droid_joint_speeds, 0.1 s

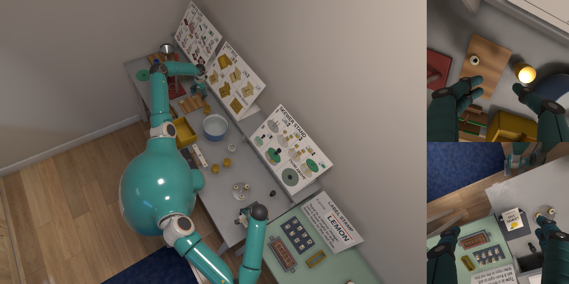R joints 70 76 -35 126 101 -106 -23, 360 -252 1032, 1 0 -100, 0 100 0, 126, tips 0 -75 146, 12 74 147, -12 74 147. L joints 52 113 -76 84 -61 61 -71, 299 659 904, 0 -1 -100, 63 -78 1, 50, tips 0 34 146, 12 -33 147, -12 -33 147. Torso joints 470. Base. Camera 54 -447 2280, 17 46 -87, 97 -21 7

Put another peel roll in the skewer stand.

[-0.01, 0.01, 0.01, 0.00, 0.00, 0.00, 0.00, 0.00, 0.000, 0.000, 0.000, 0.000, 0.000, 0.000, 0.000, 0.000, 0.000, -0.24, -0.38, -0.19, -0.82, 0.39, -0.13, -0.70, 0.60, 0.000, 0.000, 0.000, 0.000, 0.000, 0.000, 0.000, 0.000, 0.000, 0.000, 0.000, 0.000, 0.00]
